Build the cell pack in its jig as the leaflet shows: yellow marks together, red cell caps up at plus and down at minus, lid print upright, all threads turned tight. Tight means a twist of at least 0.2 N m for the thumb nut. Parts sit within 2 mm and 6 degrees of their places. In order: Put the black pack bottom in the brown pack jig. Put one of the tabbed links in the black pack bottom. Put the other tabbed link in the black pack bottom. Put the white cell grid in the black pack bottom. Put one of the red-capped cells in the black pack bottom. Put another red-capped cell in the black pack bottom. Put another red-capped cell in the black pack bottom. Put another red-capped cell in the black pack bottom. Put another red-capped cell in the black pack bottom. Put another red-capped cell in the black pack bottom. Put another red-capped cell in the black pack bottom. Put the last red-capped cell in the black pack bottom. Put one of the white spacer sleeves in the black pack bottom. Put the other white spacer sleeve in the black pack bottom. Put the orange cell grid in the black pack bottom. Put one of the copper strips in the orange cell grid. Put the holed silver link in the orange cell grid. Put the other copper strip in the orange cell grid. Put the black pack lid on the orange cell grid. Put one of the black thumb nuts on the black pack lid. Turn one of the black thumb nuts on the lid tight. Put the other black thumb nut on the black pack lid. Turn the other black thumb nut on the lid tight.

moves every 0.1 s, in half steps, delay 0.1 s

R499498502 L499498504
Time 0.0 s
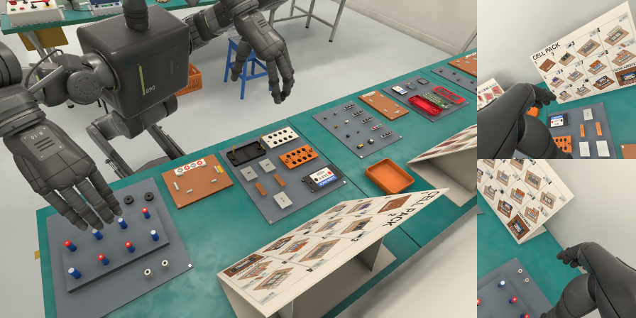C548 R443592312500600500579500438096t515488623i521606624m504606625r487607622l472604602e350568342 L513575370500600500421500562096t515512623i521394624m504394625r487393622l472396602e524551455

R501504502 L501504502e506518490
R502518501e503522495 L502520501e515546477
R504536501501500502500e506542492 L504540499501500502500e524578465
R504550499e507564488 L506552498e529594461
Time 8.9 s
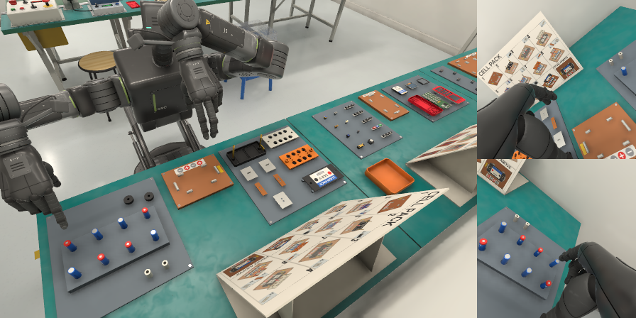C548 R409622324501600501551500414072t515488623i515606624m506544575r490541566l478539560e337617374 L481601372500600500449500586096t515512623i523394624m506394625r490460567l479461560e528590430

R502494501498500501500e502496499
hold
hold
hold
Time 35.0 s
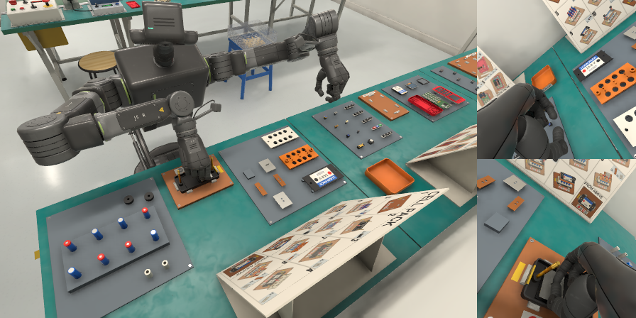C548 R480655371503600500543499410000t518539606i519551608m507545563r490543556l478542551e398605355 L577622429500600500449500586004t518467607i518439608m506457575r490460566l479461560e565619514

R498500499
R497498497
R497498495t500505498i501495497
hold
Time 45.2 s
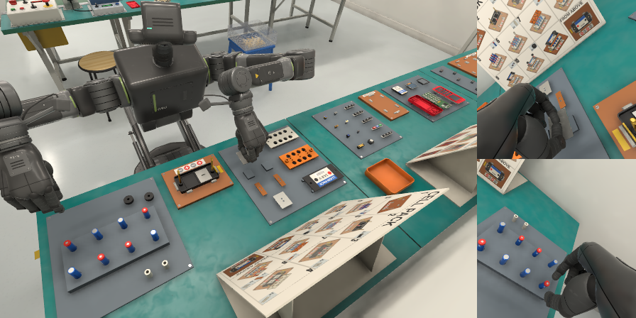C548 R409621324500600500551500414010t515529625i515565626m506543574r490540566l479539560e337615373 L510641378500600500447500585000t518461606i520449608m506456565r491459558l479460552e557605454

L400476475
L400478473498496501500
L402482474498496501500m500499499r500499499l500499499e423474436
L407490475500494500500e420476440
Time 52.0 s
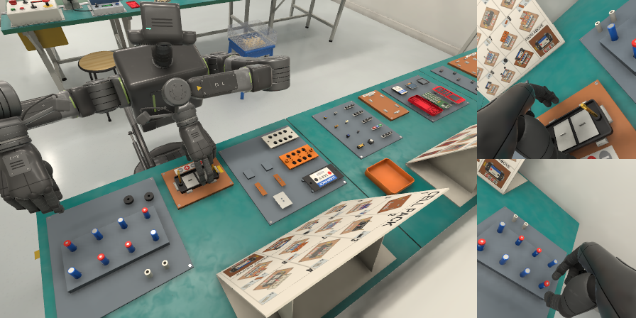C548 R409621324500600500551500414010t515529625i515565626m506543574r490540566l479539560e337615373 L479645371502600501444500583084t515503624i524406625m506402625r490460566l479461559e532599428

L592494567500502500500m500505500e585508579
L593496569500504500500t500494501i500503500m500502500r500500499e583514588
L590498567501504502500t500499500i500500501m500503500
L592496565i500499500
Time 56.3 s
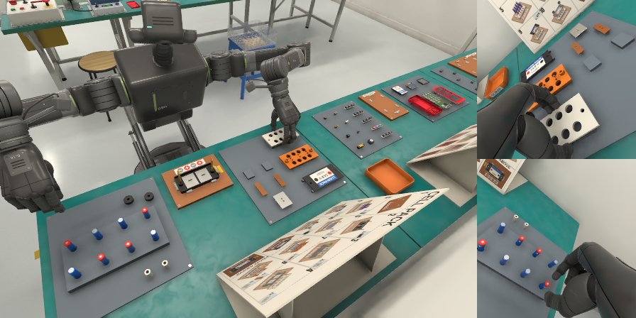C548 R410621325500600500551500414010t515529625i515565626m506543574r490540566l479539560e337615373 L543650416500600500450500586055t515487624i524417625m506418625r491460562l479460555e568621505

L440444460r500500497l500500498
L422452448
L415462444r499499497l500499498
L410468441e479448388
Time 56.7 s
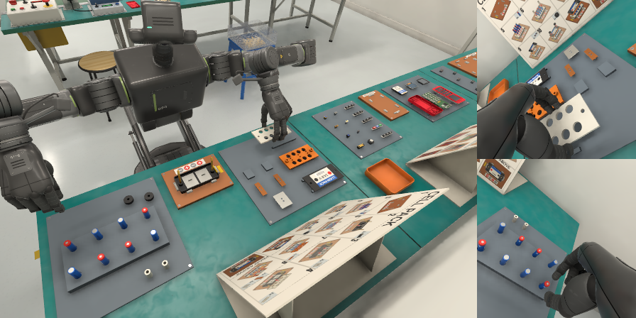C548 R410621325500600500551500414010t515529625i515565626m506543574r490540566l479539560e337615373 L531641408500600500450500586055t515488624i524418625m507418625r491460559l479460553e568613492

L409472439
L409474439m499510498r500499499l500499499
L410478441
L410482441e446462398
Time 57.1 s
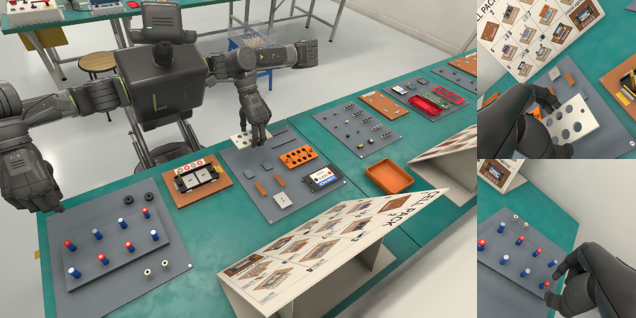C548 R410621324500600500551500414010t515529625i515565626m506543574r490540566l479539560e337615373 L513636395501600500450500586055t515488624i524418625m506418625r490459557l478458552e562603469

L412484441r500498499l500500499e436460405
L411486439
L409490439
L409492439
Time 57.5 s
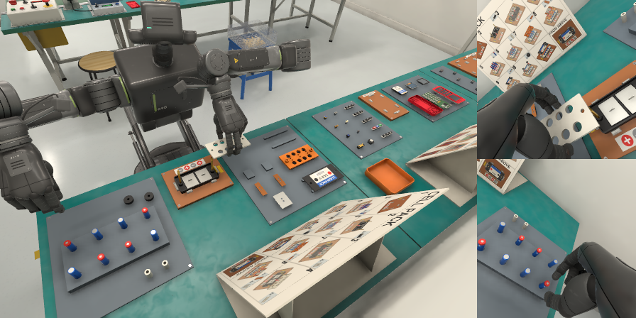C548 R409621324500600500551500414010t515529625i515565626m506543574r490540566l479539560e337615373 L495633383501600501450500586055t515488624i524418625m506418625r490457556l478458551e550596450

L415496446
L427502451
L442508462e445496455
L460514475
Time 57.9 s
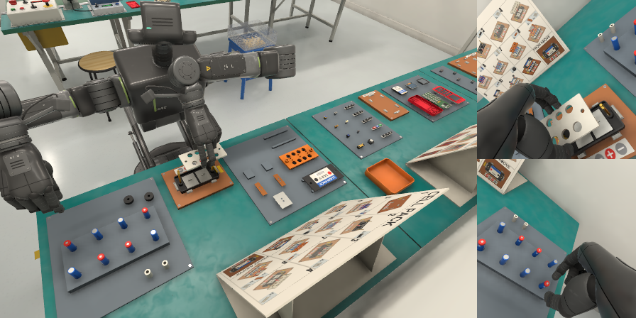C548 R409621324500600500551500414010t515529625i515565626m506543574r490540566l479539560e337615373 L479633371501600501450500586055t515488624i524418625m506418625r490457556l478458551e536593434

L478514487
hold
hold
hold
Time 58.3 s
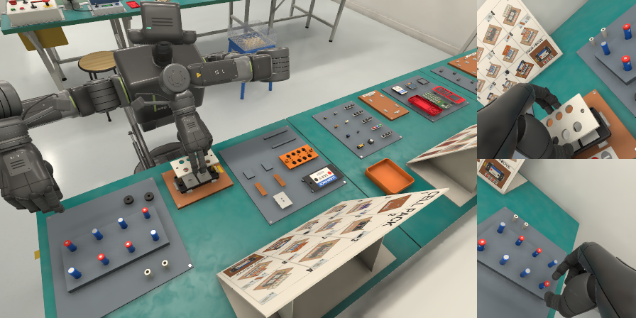C548 R410621324500600500551500414010t515529625i515565626m506543574r490540566l479539560e337615373 L475636368500600500450500586055t515488624i524418625m506418625r490457556l478458551e531593430

hold
L499502504501500498500
L499506504
L499506502
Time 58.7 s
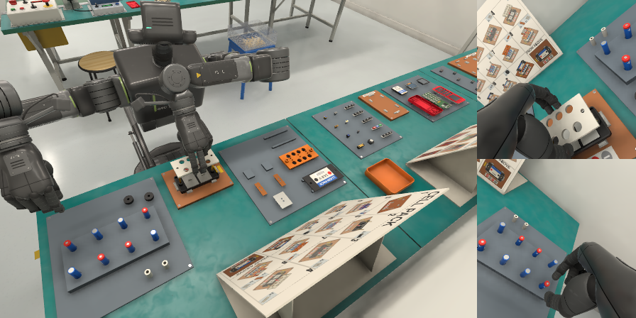C548 R409621324500600500551500414010t515529625i515565626m506543574r490540566l479539560e337615373 L475637369502600501450500586055t515488624i524418625m506418625r490457556l478458551e530593430

L501504502
L501502502
L502502501
L501500504
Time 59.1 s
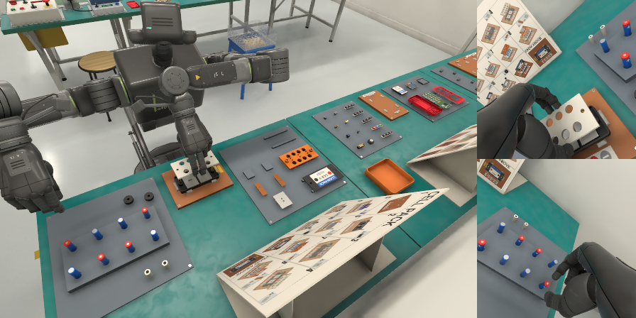C548 R409621324500600500551500414010t515529625i515565626m506543574r490540566l479539560e337615373 L475638368502600501450500586055t515488624i524418625m506418625r490457556l478458551e530594430

hold
L501498504
hold
L501498502
L499500502
hold
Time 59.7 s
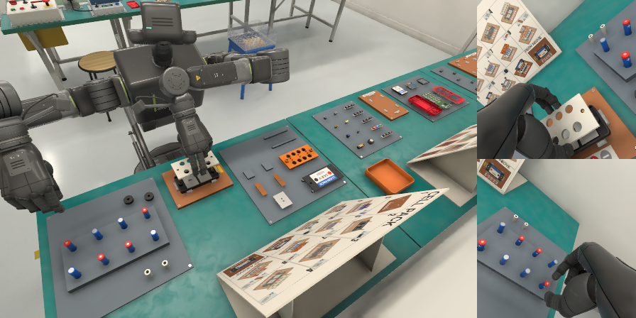C548 R409621324500600500551500414010t515529625i515565626m506543574r490540566l479539560e337615373 L475638369502600501450500586055t515488624i524418625m506418625r490457556l478458551e531594430

hold
hold
L501508502
L501520502
L501538502
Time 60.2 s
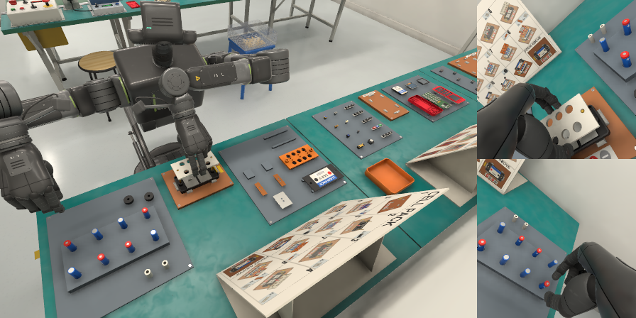C548 R409621324500600500551500414010t515529625i515565626m506543574r490540566l479539560e337615373 L475639368502600501450500586055t515488624i524418625m506418625r490457556l478458551e530595429

L501546502500500500500
L501546504
L501538504e500514494
L501526504
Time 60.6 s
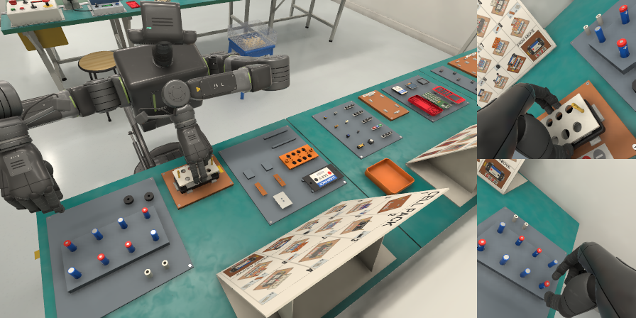C548 R410621324500600500551500414010t515529625i515565626m506543574r490540566l479539560e337615373 L475647368502600501450500586055t515488624i524418625m506418625r490457556l478458551e531599428

L501514502500500500500
hold
Li498509499m501509498
hold
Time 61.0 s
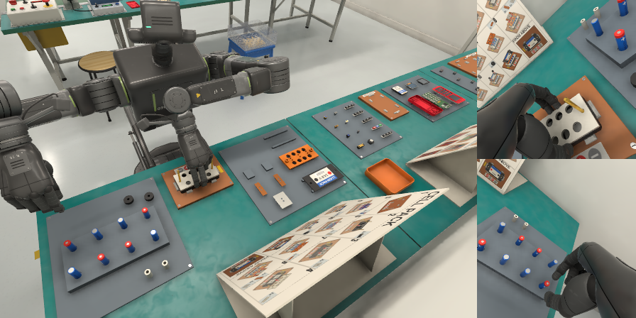C548 R409621324500600500551500414010t515529625i515565626m506543574r490540566l479539560e337615373 L475651368502600501450500586055t515488624i524418625m506418625r490457556l478458551e532600427

hold
Lt500491499i500504500m500505499
Lt500501500i501500500m499500500
Li500499500m499499500
Lt500501500i500498500m500498500
Lt500501500i500498500m500498500
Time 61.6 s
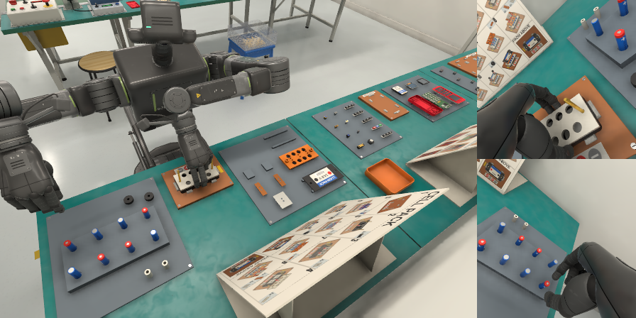C548 R409621324500600500551500414010t515529625i515565626m506543574r490540566l479539560e337615373 L475651368502600501450500586058t515490624i523416625m506416625r490457556l478458551e532600427

Lt500502500i500497500m500497500
Lt500508500i500493500m500493500r500502504l500501503
Lt500507500i500495500m500494500r500501504
Li500497500r500502507l501502506
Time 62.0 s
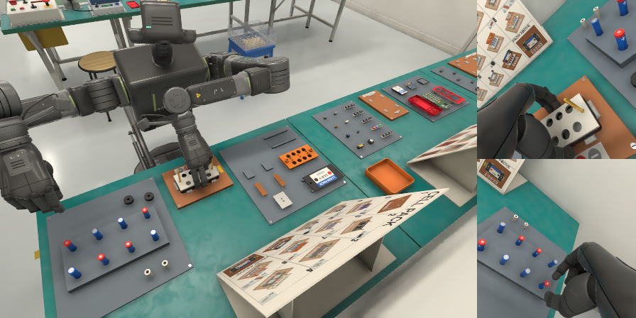C548 R409621324500600500551500414010t515529625i515565626m506543574r490540566l479539560e337615373 L475651368502600501450500586066t515493625i524412625m506412625r490458557l478459551e532600427

Lt500501500l501501503
R513506503 L503490503r500500503l500500503
R535520499 L508472506r500500502l500500502
R563530496 L529460515r500500502
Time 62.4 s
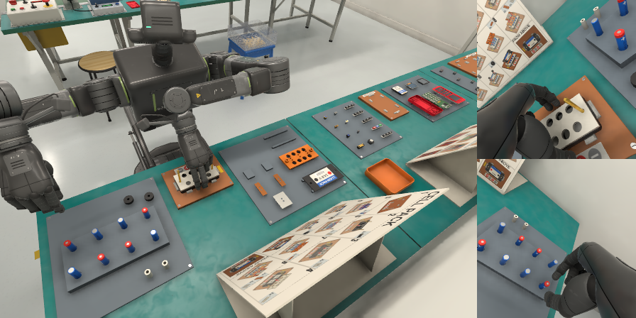C548 R411622324500600500551500414010t515529625i515565626m506543574r490540566l479539560e338615372 L475650369502600501450500586073t515497624i524409625m506409625r490459564l478460557e532599428

R585532494 L559458528
R600530494 L587462539r500500501l501500501
R604530493 L599464546e571496574
R601528492e569484463 L602464548e570498583
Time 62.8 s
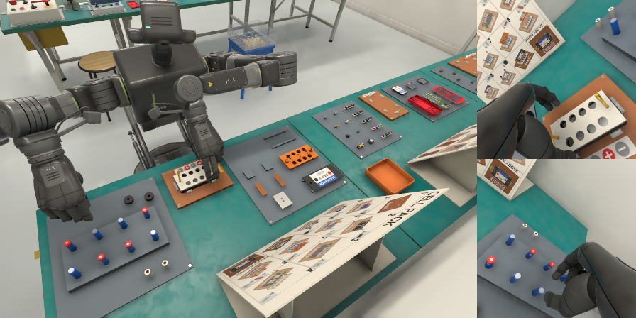C548 R425628323499600500551501414010t515529625i515565626m506543574r490540566l479539560e346613367 L485644373502600501450500586073t515497624i524409625m506409625r490459565l478460558e540598435

R599526492e570482467 L602466548500500500500l500501501e566504586
R593522492 L601466546e562514585
R583520494 L601466546e554514587
R565520497 L602468548e548518589
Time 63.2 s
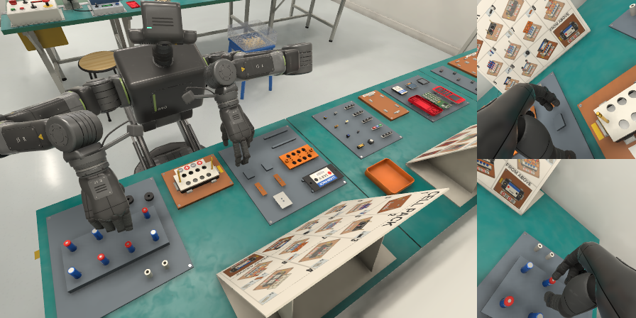C548 R445634321499600500551501414010t515529625i515565626m506543574r490540566l479539560e360610360 L505637382501600501450500586073t515497624i524409625m506409625r490459566l479461560e554599453

R545518498499500498500 L602470548500500500500e543520592
R527512499 L604470547
R513504501 L603468545
L601468546
